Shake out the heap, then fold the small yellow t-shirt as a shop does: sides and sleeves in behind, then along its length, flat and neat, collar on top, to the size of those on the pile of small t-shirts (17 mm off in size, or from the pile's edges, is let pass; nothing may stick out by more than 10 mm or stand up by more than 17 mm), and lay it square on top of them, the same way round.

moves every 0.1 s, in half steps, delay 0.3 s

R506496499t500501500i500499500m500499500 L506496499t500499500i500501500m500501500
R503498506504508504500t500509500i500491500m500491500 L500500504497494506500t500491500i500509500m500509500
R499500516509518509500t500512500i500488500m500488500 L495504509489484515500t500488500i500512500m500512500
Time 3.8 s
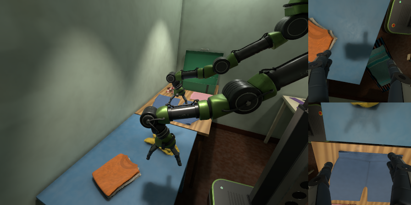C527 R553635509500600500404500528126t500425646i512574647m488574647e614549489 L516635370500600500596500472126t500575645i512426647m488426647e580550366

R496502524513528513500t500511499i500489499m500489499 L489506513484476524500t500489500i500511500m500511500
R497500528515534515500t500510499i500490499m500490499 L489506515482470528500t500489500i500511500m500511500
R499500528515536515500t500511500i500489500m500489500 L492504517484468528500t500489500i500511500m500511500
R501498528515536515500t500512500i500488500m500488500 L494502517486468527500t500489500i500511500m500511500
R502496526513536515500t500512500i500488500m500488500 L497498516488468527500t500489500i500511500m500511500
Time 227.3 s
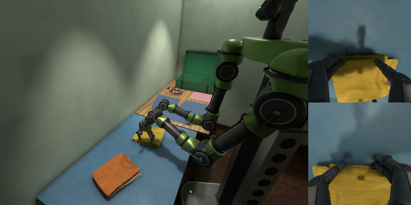C527 R505680490500600500599500486070t500456646i512543646m488543647e603644462 L490671443500600499410500544070t500544646i512457647m488457647e569633379

L514508534
L510512519
L505520509
L503524504
L503524504
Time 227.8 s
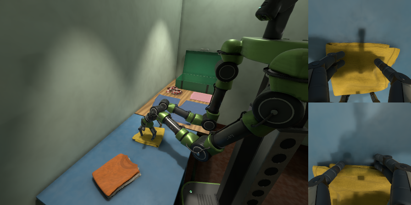C527 R505680490500600500599500486070t500456646i512543646m488543647e603644462 L493671452500600499408500538070t500544646i512457647m488457647e568631384

L504520502
L502514498
L501508494
L499504492
L499502492
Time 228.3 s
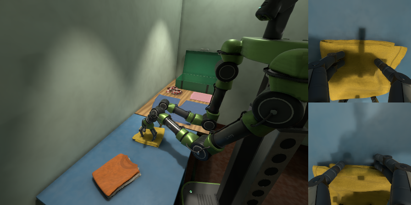C527 R505680490500600500599500486070t500456646i512543646m488543647e603644462 L493675454500600499408500538070t500544646i512457647m488457647e568630385

L499500490
L499500490
L497498488
L497498488
L497498488
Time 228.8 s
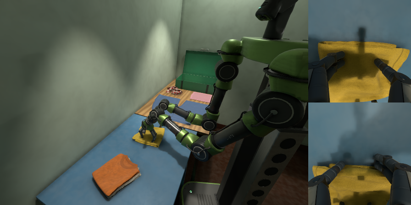C527 R505680490500600500599500486070t500456646i512543646m488543647e603644462 L493677453500600499408500538070t500544646i512457647m488457647e568631384

L499498488
hold
L501498494
hold
hold
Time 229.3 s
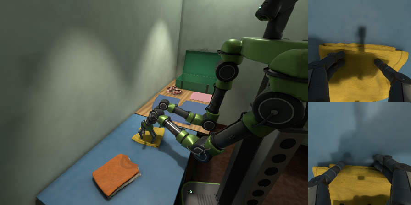C527 R505680490500600500599500486070t500456646i512543646m488543647e603644462 L492677451500600499408500538070t500544646i512457647m488457647e568631383

hold
R502486502 L500488498502498500500
R502474504500498500500 L500478498
R499464506 L498470500
R498462504500496500500 L494472499
R490460501 L486472496500504500500
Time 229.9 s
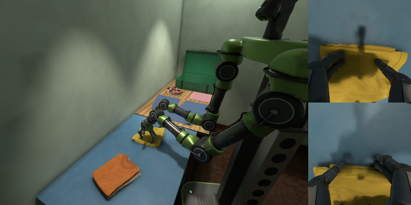C527 R505680490500600500599500486070t500456646i512543646m488543647e603644462 L492677450500600500407500538070t500544646i512457647m488457647e569632383

R482460498 L481474492500510500500
R475464493 L475478487500514500500
R473472491 L471486486500514500500
R473484487 L471496486500510500500
R480496485 L477504491
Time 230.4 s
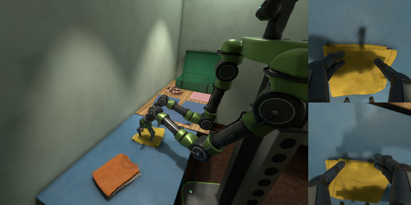C527 R503671491500600500599500488070t500456646i512543646m488543647e599643463 L489670450500600500409500540070t500544646i512457647m488457647e567631383

R484506486 L481510494502504502500
R489514489 L487516494
R495518491 L493518495
R499520494 L498520498
R500522496 L500520498
